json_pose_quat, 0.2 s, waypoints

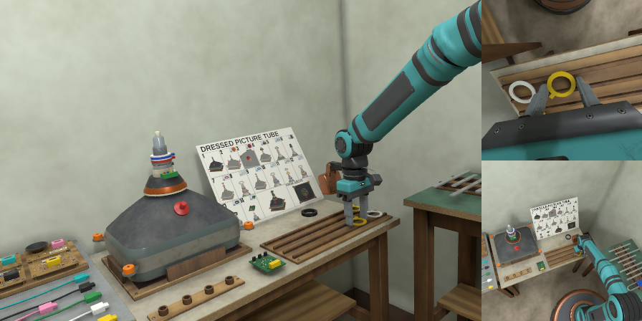R 556 -43 23, 0 0 -100, -15 99 0, 55. Camera -206 680 433, 88 -43 -20, -45 -89 -10
{"arm": {"position": [0.556, -0.043, 0.023], "rotation": [0.001, -0.074, 0.997, -0.002], "gripper": 0.055}}

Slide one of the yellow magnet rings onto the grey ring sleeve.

{"arm": {"position": [0.555, -0.043, 0.024], "gripper": 0.044}}
